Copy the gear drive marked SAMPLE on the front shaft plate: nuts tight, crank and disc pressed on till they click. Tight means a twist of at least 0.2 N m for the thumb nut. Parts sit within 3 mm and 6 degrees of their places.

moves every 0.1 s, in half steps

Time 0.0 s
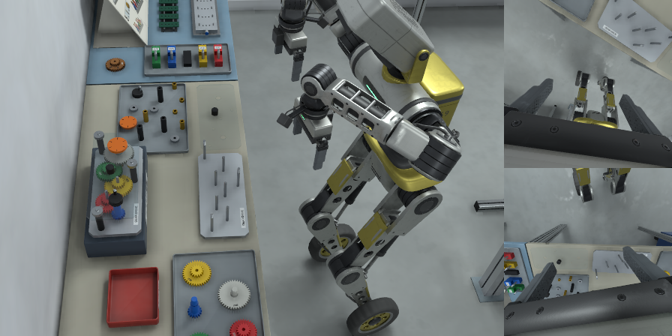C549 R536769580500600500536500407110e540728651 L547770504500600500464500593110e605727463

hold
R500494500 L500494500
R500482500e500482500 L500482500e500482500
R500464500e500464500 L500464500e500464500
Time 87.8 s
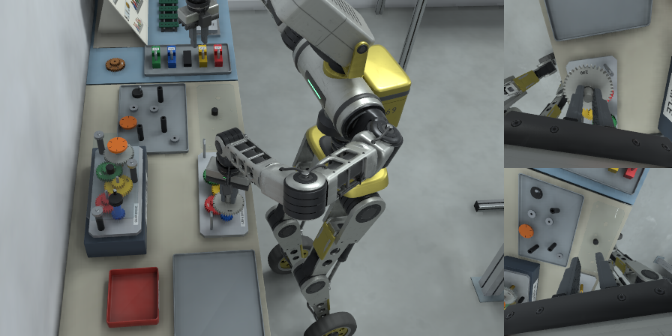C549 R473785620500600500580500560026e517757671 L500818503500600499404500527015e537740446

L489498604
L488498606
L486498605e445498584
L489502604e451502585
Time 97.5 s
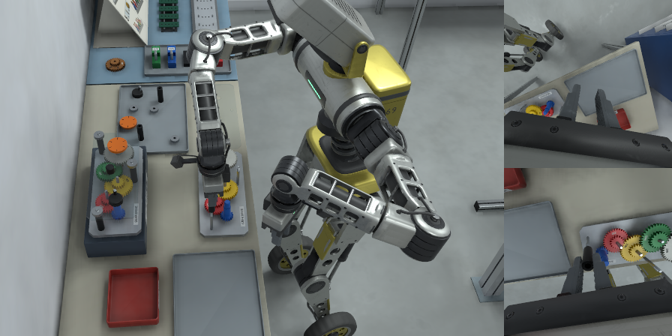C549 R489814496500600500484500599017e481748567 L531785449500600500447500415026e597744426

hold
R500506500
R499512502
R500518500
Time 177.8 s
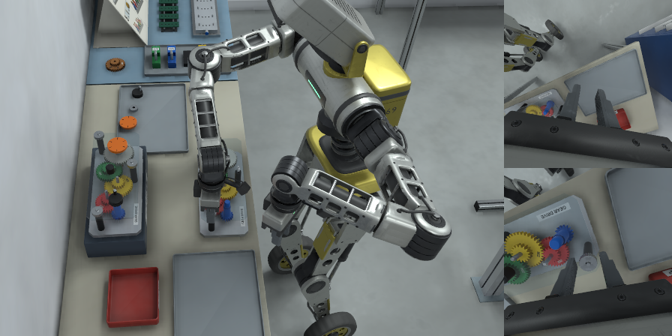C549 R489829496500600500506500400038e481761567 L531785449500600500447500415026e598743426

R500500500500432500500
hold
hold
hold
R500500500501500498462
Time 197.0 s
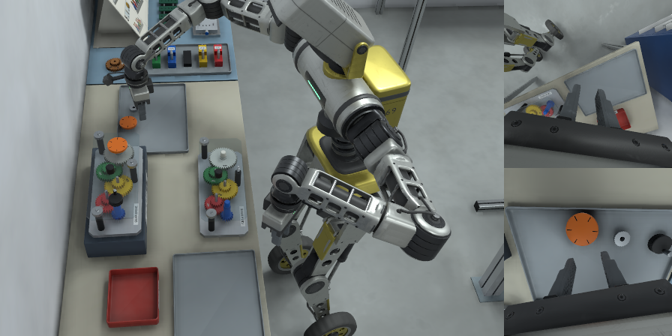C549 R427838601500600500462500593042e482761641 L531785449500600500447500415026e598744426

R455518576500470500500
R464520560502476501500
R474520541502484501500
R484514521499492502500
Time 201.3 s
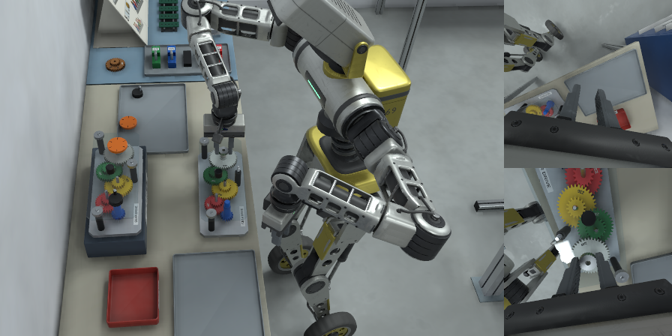C549 R497822545500600500400500492026e472753611 L531785449500600500447500415026e597744426

R556504453500478500500
R537506467498484499500
R521506482498490499500
R509504494
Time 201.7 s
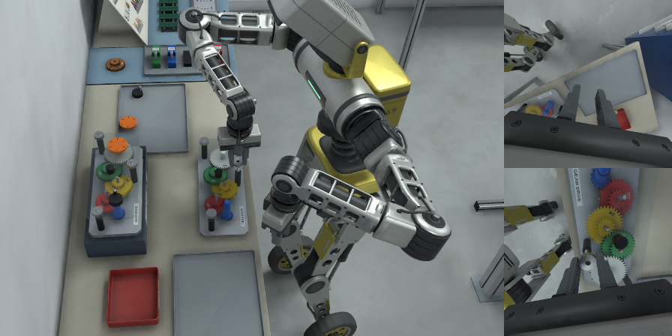C549 R506823537500600500402500479026e472754599 L531785449500600500447500415026e598744426

hold
hold
hold
R499506502
R499512502
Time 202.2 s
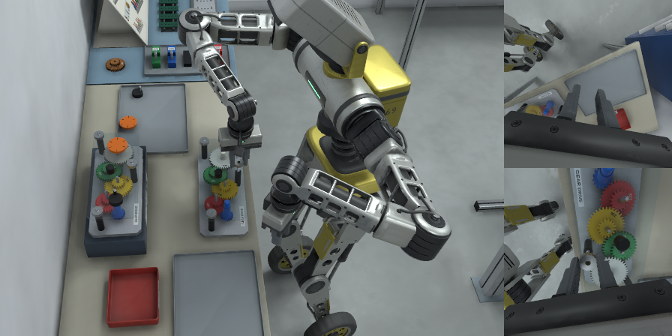C549 R506824537500600500402500479026e472755599 L531785449500600500447500415026e598744426

R498516499
R498516499
R500518500
R500516500
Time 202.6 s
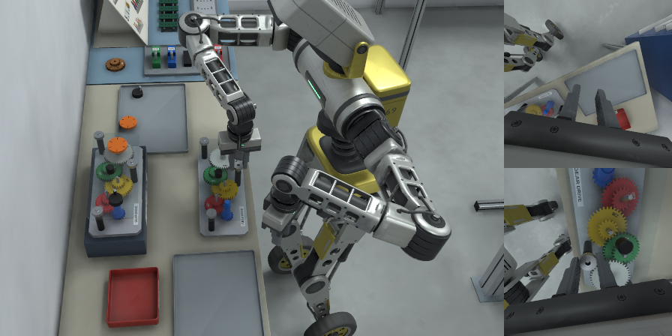C549 R506827537500600500402500479026e472757599 L531785449500600500447500415026e598744426

R500510500
hold
hold
R499502502500540500500 L500500500
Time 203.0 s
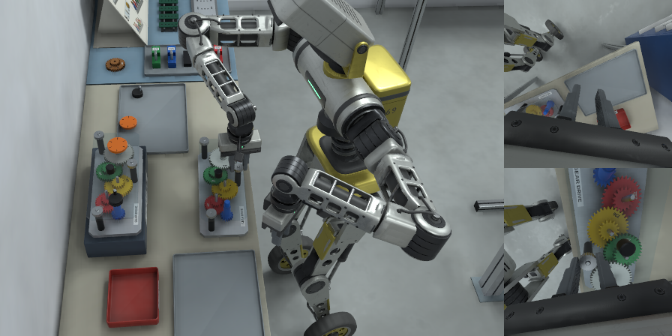C549 R506828537500600500402500479026e472757598 L531785449500600500447500415026e598744426

R500502500500580500500
R500502500500598500500e501508498
R500502500500600500500
R500502500500600500500
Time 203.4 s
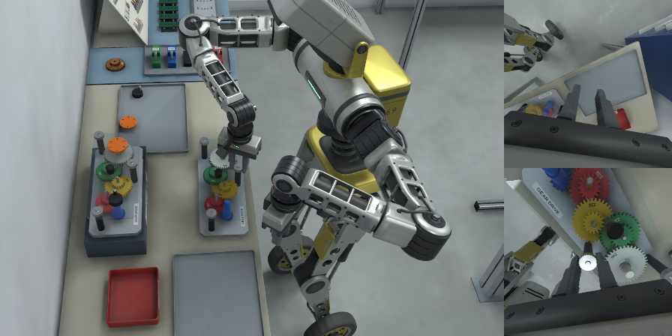C549 R506829537500600500409500542026e472759599 L531785449500600500447500415026e598744426

R500502500500598500500
R500502500500598500500e500508504
R500500500500600500500
R499500502500600500500
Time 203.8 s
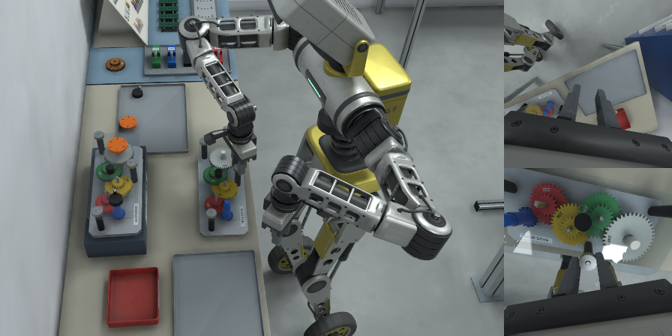C549 R506829537500600500460500592026e472761599 L531784449500600500447500415026e598743426

R499500502500598500500e500510504
R500500500500598500500
R500500500500598500500
R500500500500598500500
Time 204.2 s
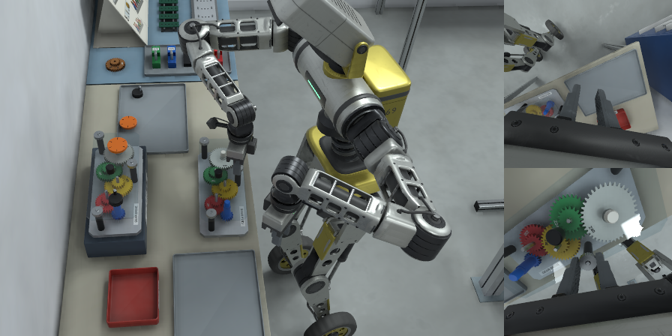C549 R506829537500600500530500595026e472764600 L531785449500600500447500415026e598744426

R499500502500592500500e502508501
R499500502500558500500
R499500502500522500500
hold
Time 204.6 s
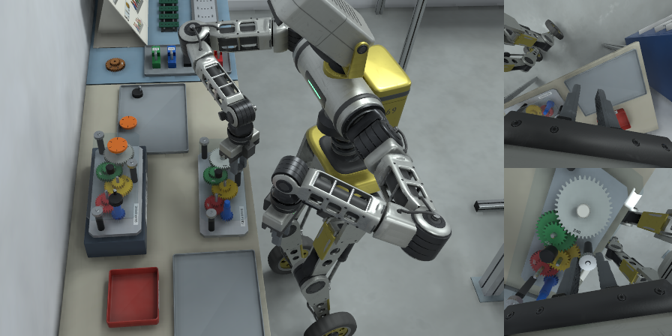C549 R506829537500600500568500573026e472765600 L531785449500600500447500415026e598744426

hold
R499500502500498500512
hold
R500500500
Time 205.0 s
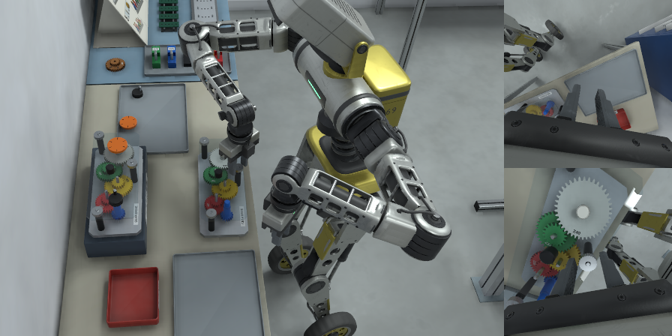C549 R506829537500600500568500573038e472765600 L531785449500600500447500415026e598744426

hold
R501500498500492500500
R500500500500456500500
R500500500500414500500
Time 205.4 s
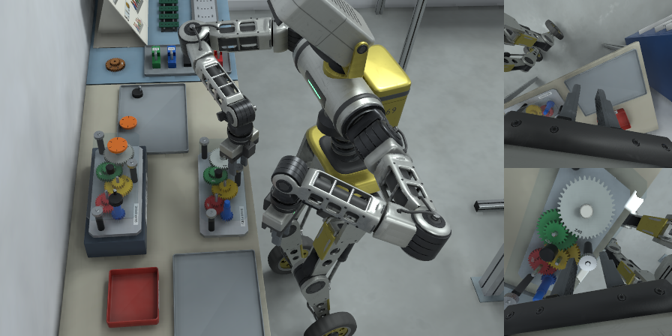C549 R506829537500600500558500581038e472765600 L531785449500600500447500415026e598744426

R500500500500394500500
R500500500500390500500e500480493
R500500500500390500500
R500500500500390500500
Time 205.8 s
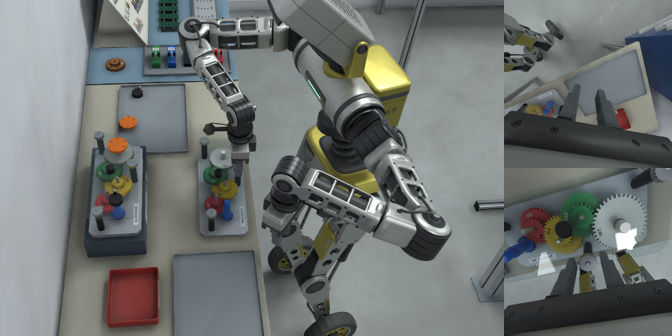C549 R506829537500600500482500598038e472761599 L531785449500600500447500415026e598744426

R500500500500390500500
R500500500500390500500
R500500500500390500500
R500500500500390500500
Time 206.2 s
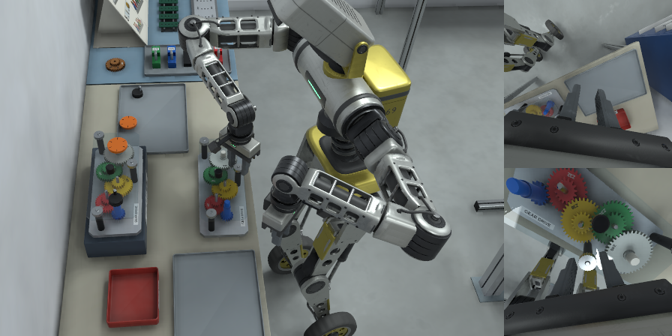C549 R506829537500600500416500555038e472760599 L531785449500600500447500415026e598744426

R500500500500390500500e499486497
R500500500500390500500
R500498500500390500500
R500500500500390500500
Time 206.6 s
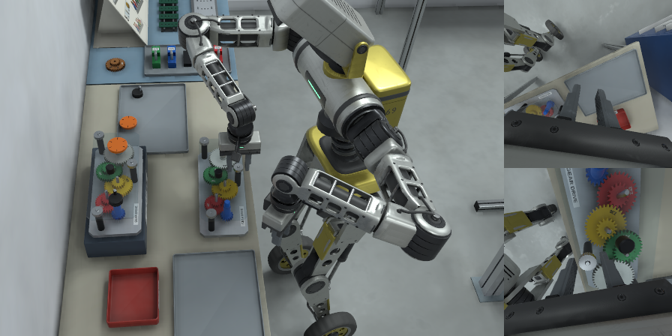C549 R506829537500600500403500477038e472757598 L531785449500600500447500415026e598744426

R500500500500390500500e500484496
R500500500500390500500
R500500500501390498500
R500502500501390498500
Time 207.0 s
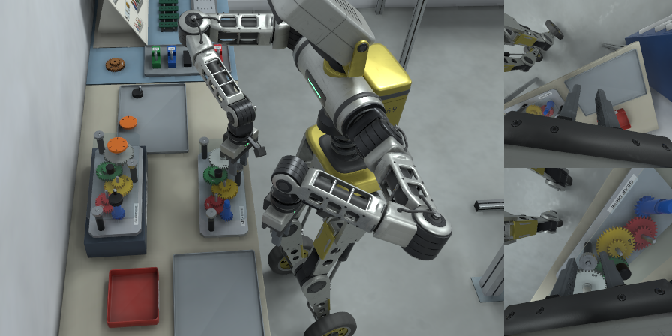C549 R506829537500600500441500419038e472755598 L531785449500600500447500415026e598743426

R500500500500390500500
R500500500500390500500
R500498500500390500500
R500498500500398500500
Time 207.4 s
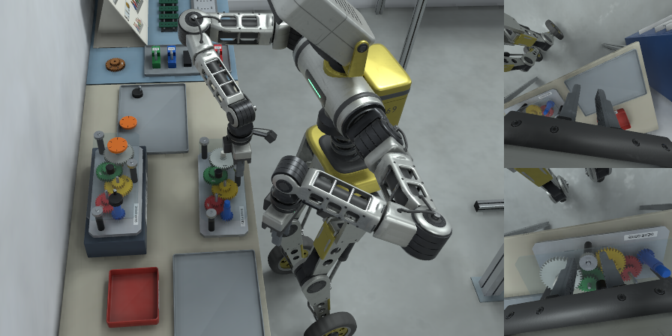C549 R506829537500600500528500404038e472754597 L531785449500600500447500415026e598743426

R500500500500436500500
R500502500500476500500
hold
R500500500
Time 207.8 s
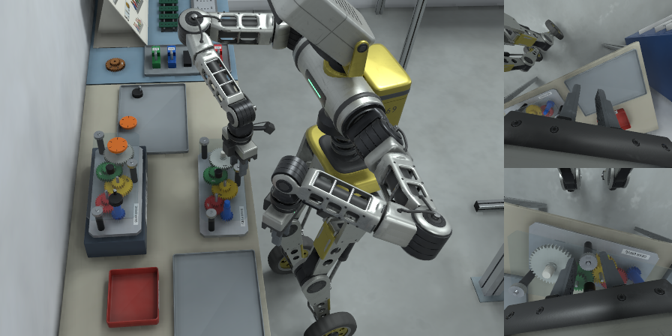C549 R506829537500600500554500416038e472753597 L531785449500600500447500415026e598743426

R500500500500500500462
hold
hold
hold
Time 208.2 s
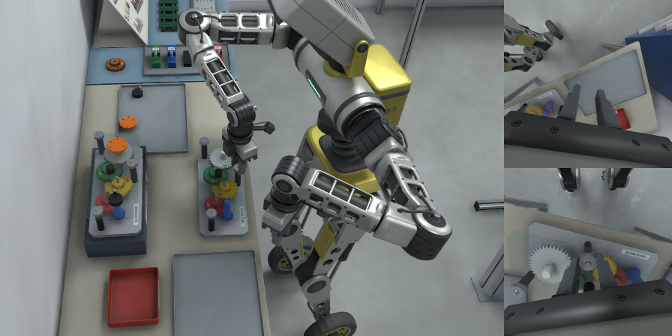C549 R506829537500600500554500416026e472753597 L531785449500600500447500415026e598743426

R500500500500508500500
R500500500500546500500e501500498
R500500500500586500500
R500500500500606500500
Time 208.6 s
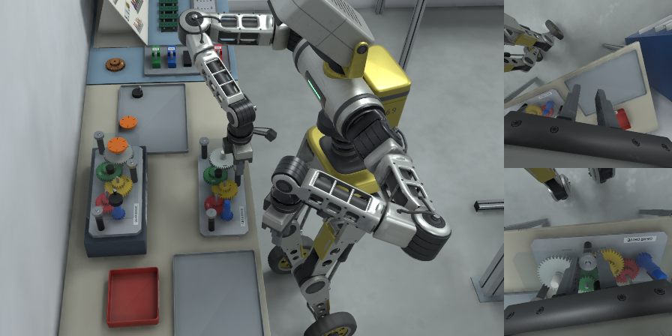C549 R506829537500600500515500401026e472754597 L531785449500600500447500415026e598744426

R500500500500610500500
R500500500500610500500e500504500
R500500500500610500500
R500500500500608500500
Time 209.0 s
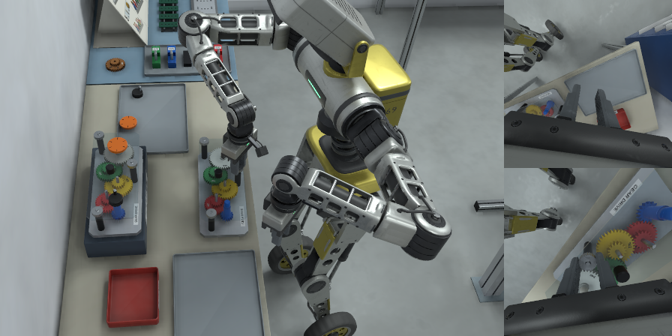C549 R506829537500600500447500415026e472755597 L531784449500600500447500415026e598743426

R500500500500610500500
R500500500500610500500
R500500500500610500500e499506502
R500500500500610500500
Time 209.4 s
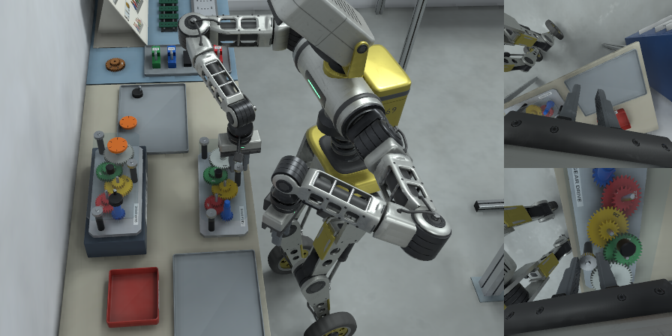C549 R506829537500600500401500490026e472758598 L531785449500600500447500415026e598744426

R500500500500610500500
R500500500500610500500
R500500500500610500500
R500500500500610500500e501508503
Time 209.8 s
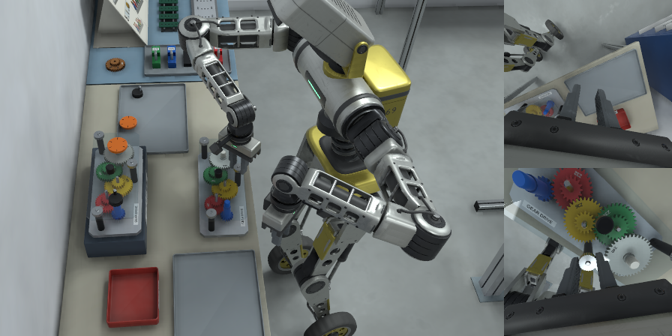C549 R506829537500600500424500565026e472760599 L531785449500600500447500415026e598744426

R500500500500610500500
R500500500500610500500
R500500500500610500500e500506500
R500500500500610500500
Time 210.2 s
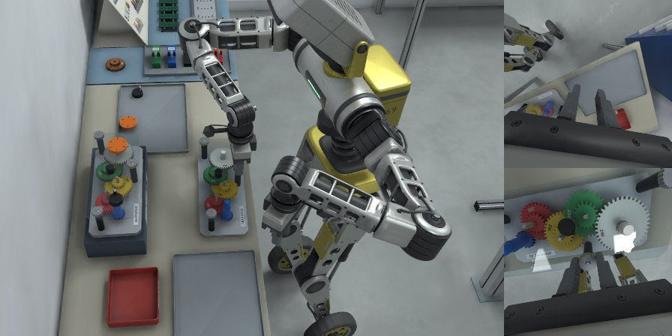C549 R506829537500600500494500600026e472762599 L531785449500600500447500415026e598744426

R500500500500610500500
R500500500500610500500
R500500500500602500500
R500500500500564500500
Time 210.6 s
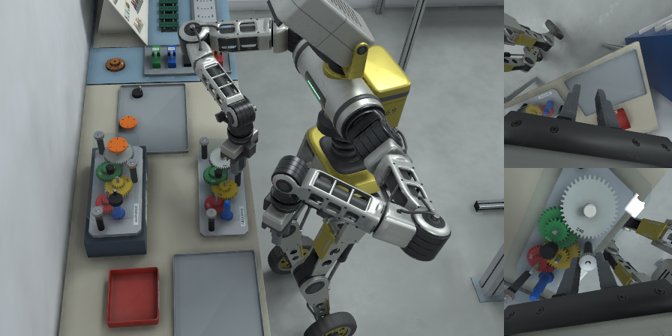C549 R506829537500600500564500577026e472765600 L531785449500600500447500415026e598744426

R499500502500524500500
hold
hold
R500500500500500500512
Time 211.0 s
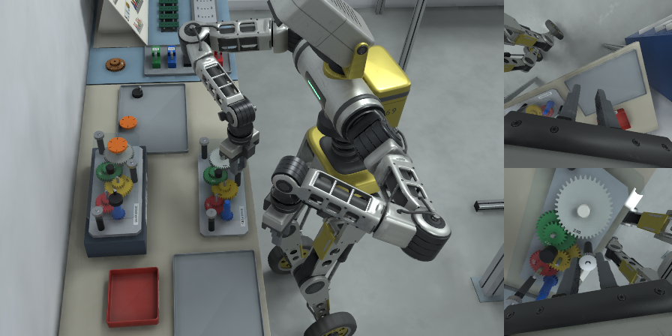C549 R506829537500600500567500574026e472766600 L531785449500600500447500415026e598744426

hold
hold
hold
R500500500500492500500
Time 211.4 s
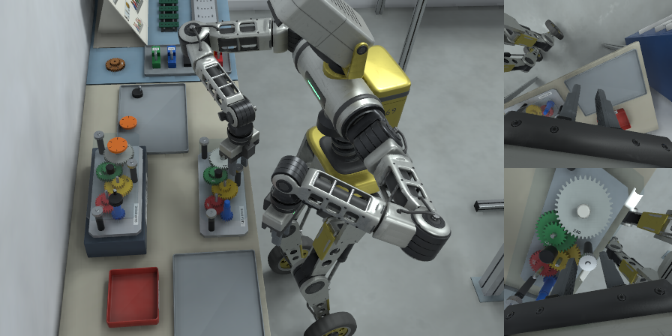C549 R506829537500600500567500574038e472766600 L531785449500600500447500415026e598744426

R500500500500454500500
R500500500500414500500
R500500500500396500500e500480493
R500500500500392500500
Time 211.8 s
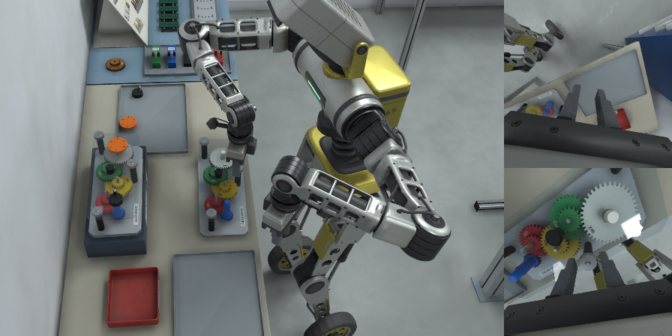C549 R506829537500600500512500599038e472763600 L531785449500600500447500415026e598744426

R500500500500390500500
R500500500500390500500
R500500500500390500500
R500500500500390500500
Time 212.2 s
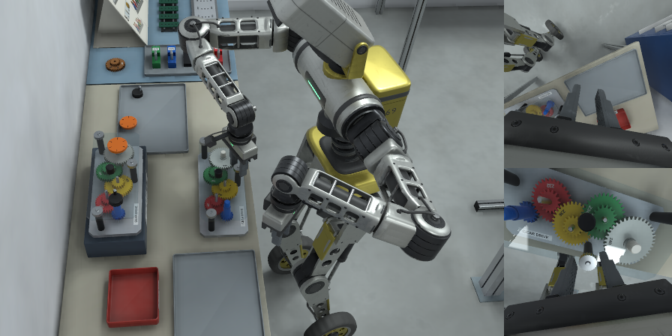C549 R506829537500600500445500583038e472761599 L531785449500600500447500415026e598744426

R500500500500392500500e498482499
R500500500500392500500
R500500500500390500500
R500500500500390500500
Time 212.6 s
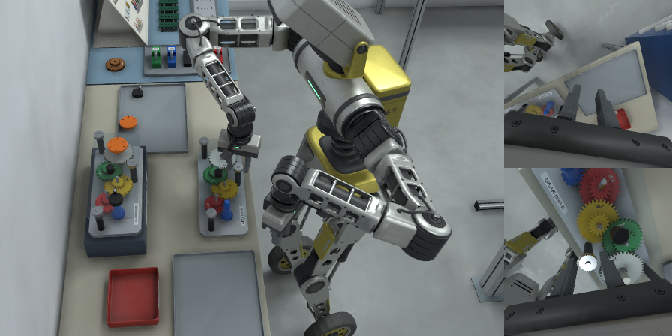C549 R506829537500600500400500508038e472758598 L531785449500600500447500415026e598744426

R500500500500390500500
R500500500500390500500
R500500500500392500500e500486496
R500500500500392500500
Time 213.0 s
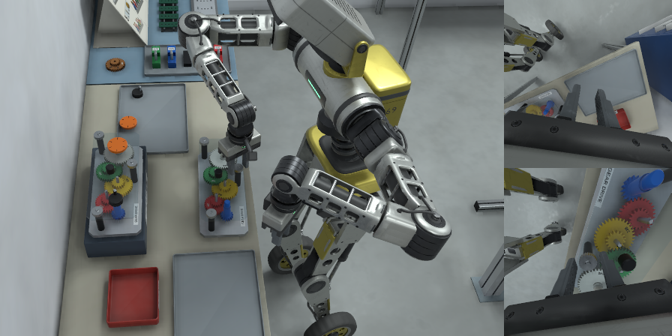C549 R506829537500600500425500434038e472756598 L531784449500600500447500415026e598743426

R500500500500390500500
R500500500501390498500
R500498500501390498500
R500500500500392500500
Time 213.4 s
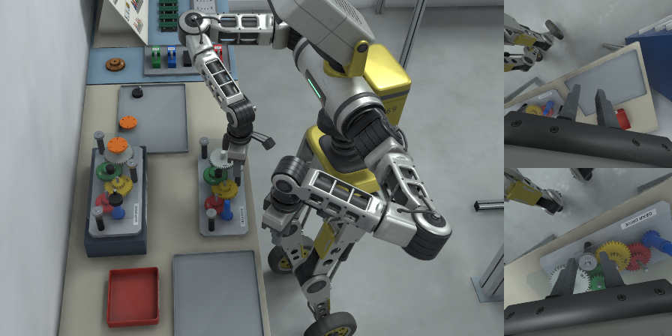C549 R506829537500600500497500400038e472754597 L531785449500600500447500415026e598743426

R500500500500392500500
R500500500500398500500
R500500500500434500500
hold
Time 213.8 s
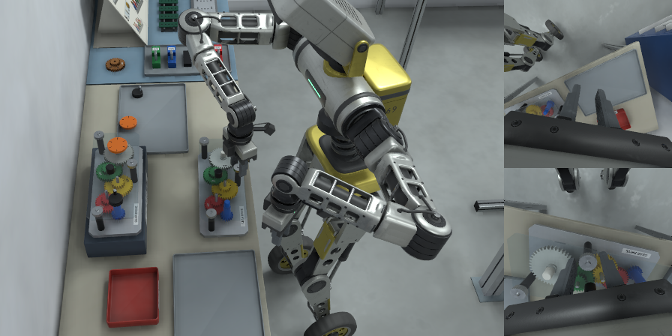C549 R506829537500600500553500415038e472753597 L531785449500600500447500415026e598743426

hold
hold
R500500500500500500462
hold
hold
